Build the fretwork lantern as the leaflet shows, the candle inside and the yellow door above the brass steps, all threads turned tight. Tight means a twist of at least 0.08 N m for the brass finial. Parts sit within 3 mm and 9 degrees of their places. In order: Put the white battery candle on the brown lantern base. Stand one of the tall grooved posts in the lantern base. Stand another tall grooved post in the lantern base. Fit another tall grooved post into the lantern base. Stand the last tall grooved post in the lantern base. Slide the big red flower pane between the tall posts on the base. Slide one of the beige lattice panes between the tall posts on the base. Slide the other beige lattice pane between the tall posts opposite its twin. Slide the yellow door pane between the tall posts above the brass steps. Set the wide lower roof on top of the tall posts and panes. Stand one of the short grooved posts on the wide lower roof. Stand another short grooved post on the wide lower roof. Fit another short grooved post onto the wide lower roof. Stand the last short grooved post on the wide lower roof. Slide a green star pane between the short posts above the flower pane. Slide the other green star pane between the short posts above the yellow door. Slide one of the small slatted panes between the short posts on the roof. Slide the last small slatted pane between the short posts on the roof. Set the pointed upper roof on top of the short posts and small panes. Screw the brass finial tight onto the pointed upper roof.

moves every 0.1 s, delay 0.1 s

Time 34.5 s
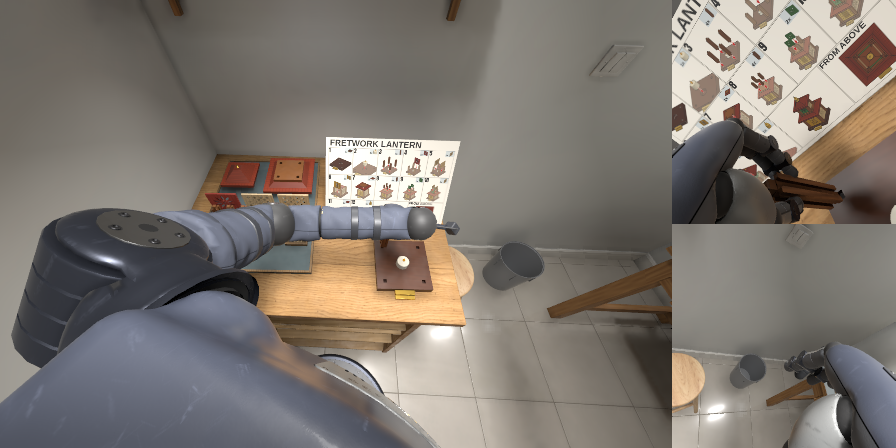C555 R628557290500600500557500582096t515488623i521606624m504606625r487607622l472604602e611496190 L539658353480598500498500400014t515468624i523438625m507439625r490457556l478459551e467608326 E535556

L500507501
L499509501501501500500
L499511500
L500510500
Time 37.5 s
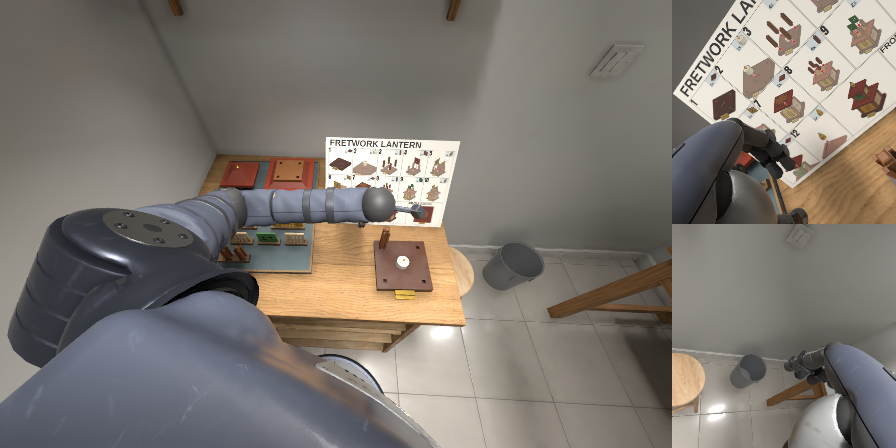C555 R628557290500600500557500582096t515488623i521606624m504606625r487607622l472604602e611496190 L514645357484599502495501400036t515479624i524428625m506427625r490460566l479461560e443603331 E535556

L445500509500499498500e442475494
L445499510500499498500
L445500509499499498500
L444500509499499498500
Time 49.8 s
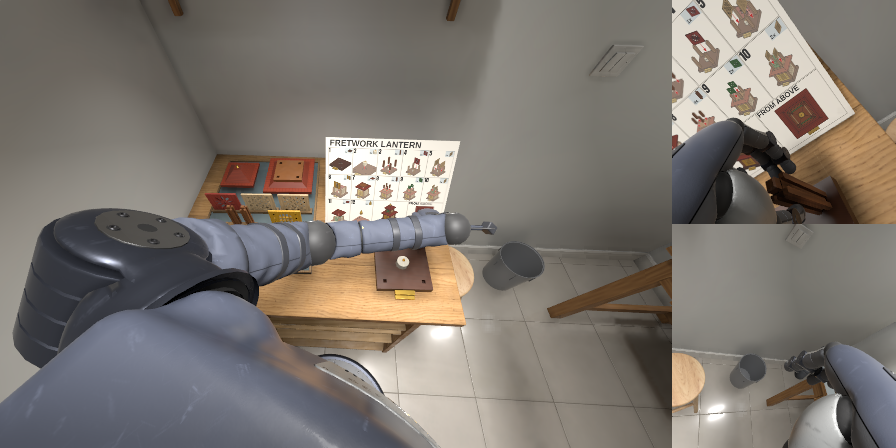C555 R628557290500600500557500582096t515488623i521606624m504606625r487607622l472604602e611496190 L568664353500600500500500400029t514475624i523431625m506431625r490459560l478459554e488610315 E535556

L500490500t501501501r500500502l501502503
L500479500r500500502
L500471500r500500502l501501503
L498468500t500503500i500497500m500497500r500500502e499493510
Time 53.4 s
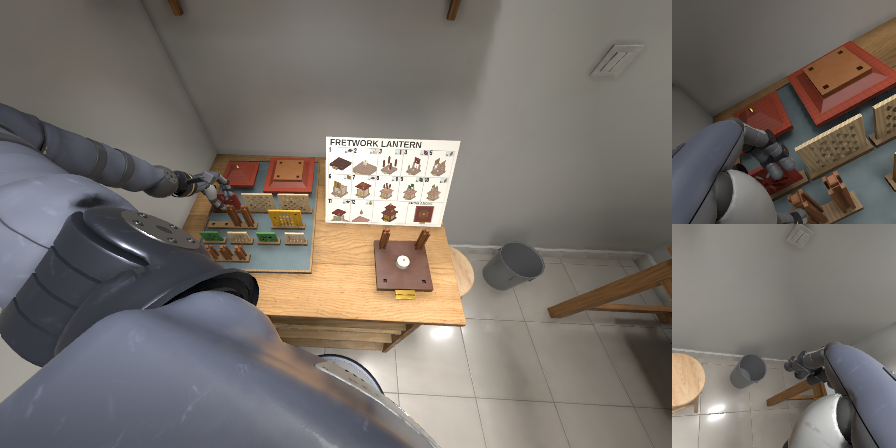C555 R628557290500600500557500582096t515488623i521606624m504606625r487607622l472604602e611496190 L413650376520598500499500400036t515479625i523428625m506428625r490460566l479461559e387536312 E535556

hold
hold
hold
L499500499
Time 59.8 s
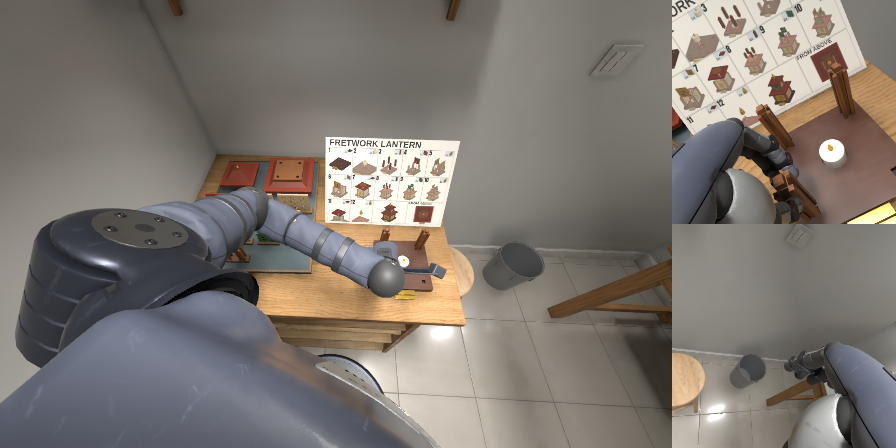C555 R628557290500600500557500582096t515488623i521606624m504606625r487607622l472604602e611496190 L537659323520598501498501400014t514468624i524438625m506438625r490457556l478458551e454604331 E535556

L499510500i499503499
L499510500
L499510500t500489497i500505499
L499507500500499500500t500487496i500506498m499508497
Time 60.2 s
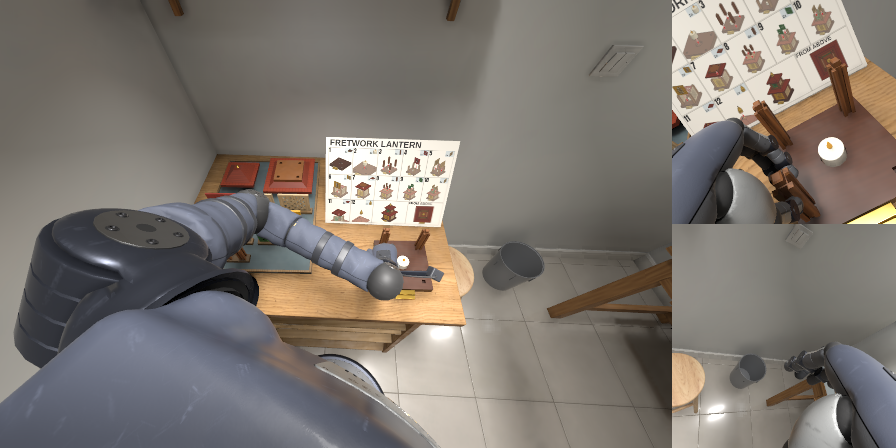C555 R628557290500600500557500582096t515488623i521606624m504606625r487607622l472604602e611496190 L538662324520598502498503400014t515468624i523438625m506438625r490457556l478458551e454605331 E535556

Lt500486496i499507498
Li499506498
Lm500508497
L499500500
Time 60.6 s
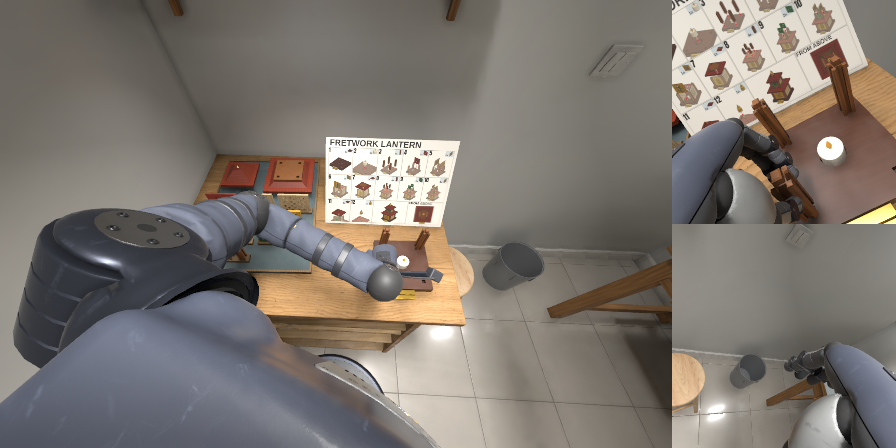C555 R628557290500600500557500582096t515488623i521606624m504606625r487607622l472604602e611496190 L538662324521598503499503400014t515467624i524438625m506439625r490457556l478458551e455605330 E535556

L499494500
L499489500e501494505
L500487500t500491498i499503499m500506498
L500490500
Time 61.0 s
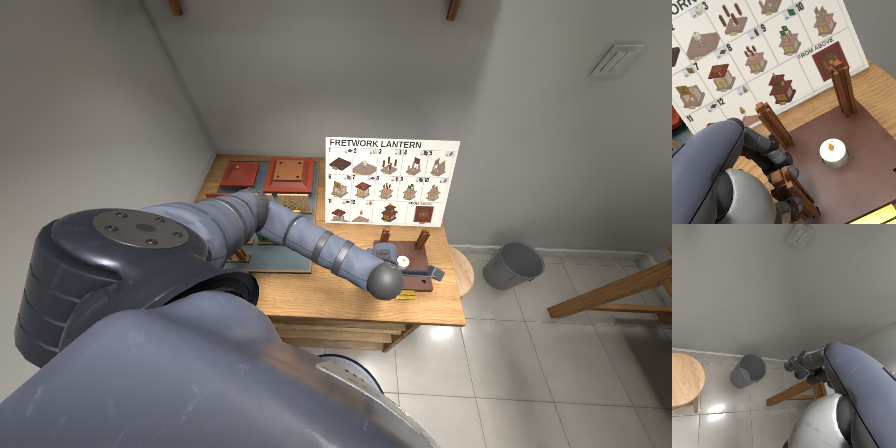C555 R628557290500600500557500582096t515488623i521606624m504606625r487607622l472604602e611496190 L537660323520598502499502400014t515468624i524438625m506438625r490457556l478458551e454604331 E535556

Lm500505498
Lt500492497
Lt500492498i500503499
hold
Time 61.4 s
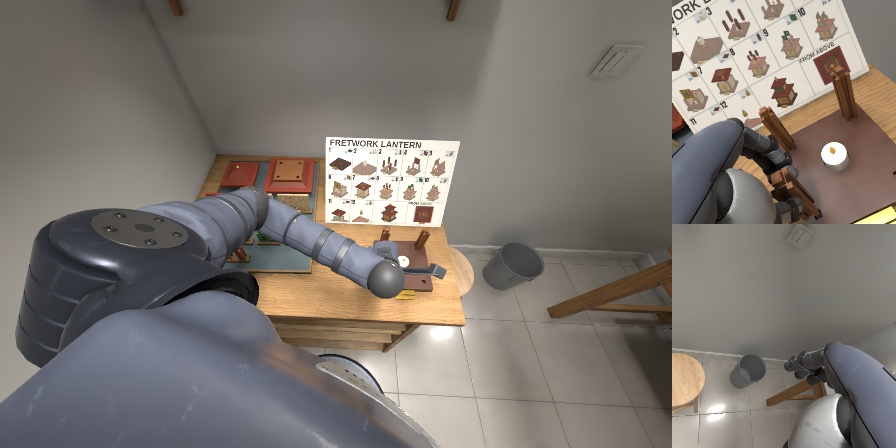C555 R628557290500600500557500582096t515488623i521606624m504606625r487607622l472604602e611496190 L537658324520598502499503400015t515468624i523438625m507438625r490457556l478458551e455603332 E535556

L500503500500501499500t500491498
L500507500499501498500
L499510500498500498500
L500511500499500498500
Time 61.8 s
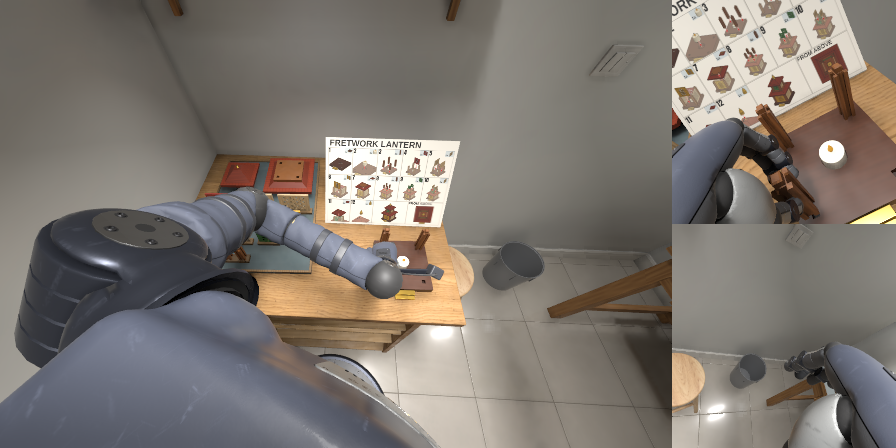C555 R628557290500600500557500582096t515488623i521606624m504606625r487607622l472604602e611496190 L537660324522598501498502400015t515468624i524438625m507438625r490457556l478458551e454604331 E535556

L500511500
L500511499
L500508499
L500503500t501492497
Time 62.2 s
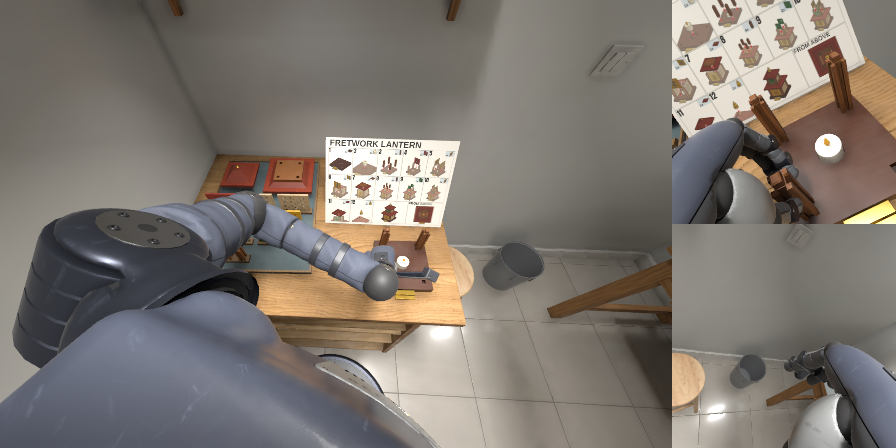C555 R628557290500600500557500582096t515488623i521606624m504606625r487607622l472604602e611496190 L537665323523597501498501400015t514468624i524438625m507439625r490457556l478458551e453605330 E535556

Lt502491497
Lt502490497i499504499m499506498
Lt502488497i499505499
Lt500495499i500502500m500503499
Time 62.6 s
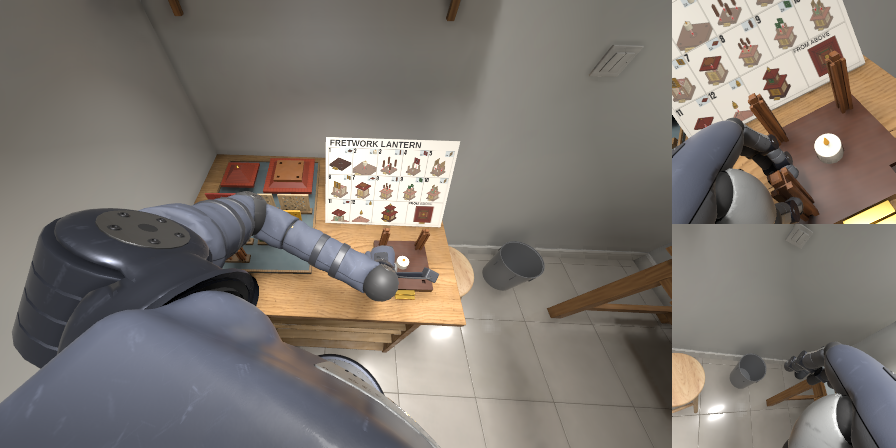C555 R628557290500600500557500582096t515488623i521606624m504606625r487607622l472604602e611496190 L538665324524597501498501400015t515468624i524438625m506439625r490457556l478458551e453605330 E535556

Lt500501500i500499500m501500500
Lt500502500i500498500m500498500
Lt500503500i500497500m500497500
Lt500504500i500496500m500496500
Lt500505500i500496500m500494500r500501502l500501501
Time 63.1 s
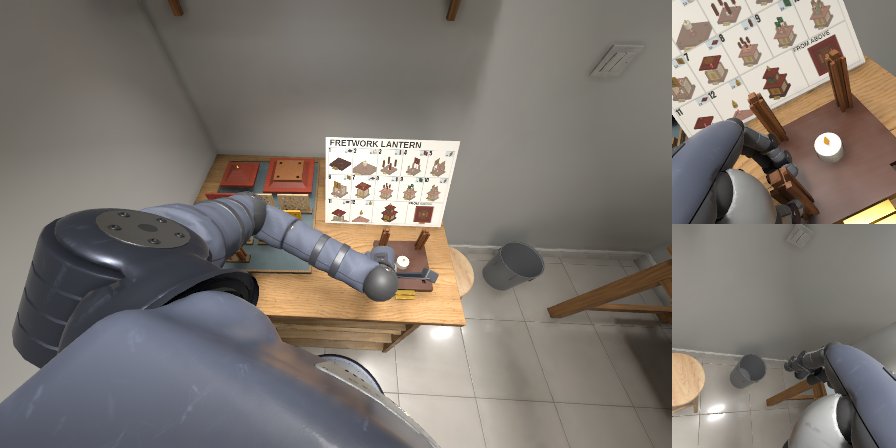C555 R628557290500600500557500582096t515488623i521606624m504606625r487607622l472604602e611496190 L537665324523597501498501400020t515471624i524435625m507436625r490457556l478458551e453605330 E535556

Li500497500r500502506l501502505
Li500498500r500501504l500501504
Lr500503504l500501503
Li500499500r500502504l500500502
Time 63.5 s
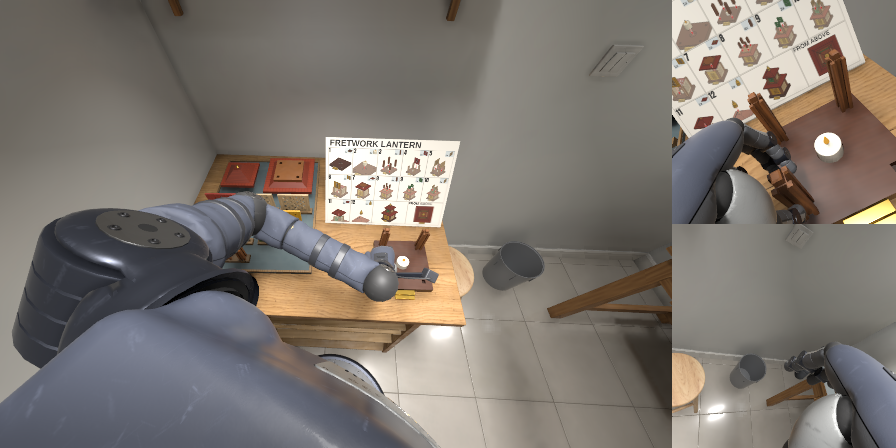C555 R628557290500600500557500582096t515488623i521606624m504606625r487607622l472604602e611496190 L537665324523597501498501400029t514475624i524432625m507431625r490458560l478460555e453605330 E535556

L500492500
L500482500l501500502
L500473500r500500502e502491508
L500468500t501502500i500498500m500498500l500500502e503489510
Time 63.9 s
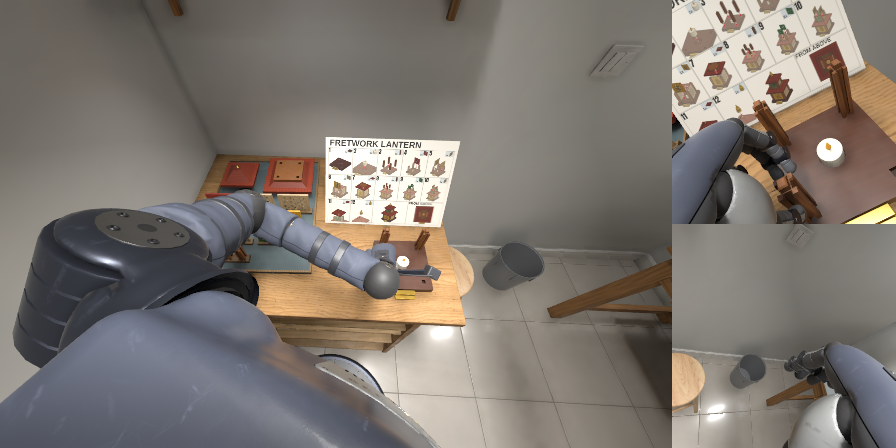C555 R628557290500600500557500582096t515488623i521606624m504606625r487607622l472604602e611496190 L537660323523597501498501400030t514476624i524431625m507431625r490461564l479460557e453605330 E535556

L493470504t501503500i500497500m500497500r500499501
L483475508500499501500t500503500r500499501
L470483514500500502500l501500501
L458491520500500503500e458479509
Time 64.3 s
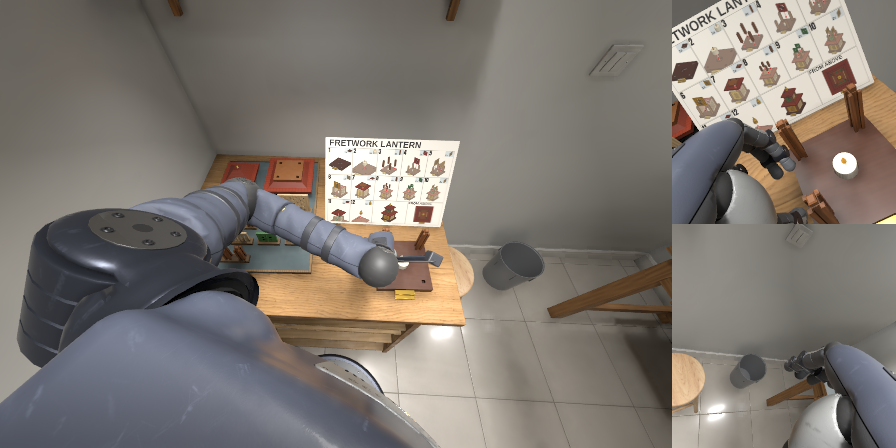C555 R628557290500600500557500582096t515488623i521606624m504606625r487607622l472604602e611496190 L533648326523597501498501400035t515478624i524428625m507428625r490460566l478460559e450600334 E535556

L451497522499500503500e451474506
L450498523499500503500e449472501
L450499523500500503500e449470497
L451500523500500503500e451467494
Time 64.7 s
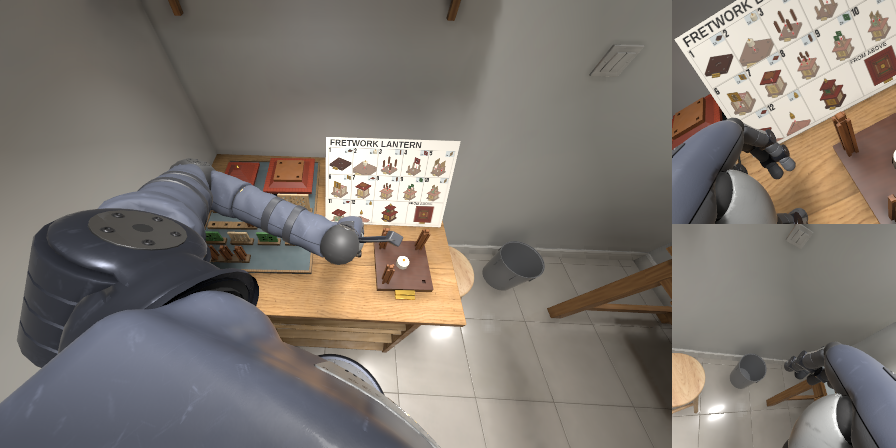C555 R628557290500600500557500582096t515488623i521606624m504606625r487607622l472604602e612496190 L512646335518598500498500400036t515479624i524428625m507428625r490460566l479460559e430589336 E535556

L451500522500500503500e454465491
L451499523500500503500
L450499523500500503500
L450499523500500503500
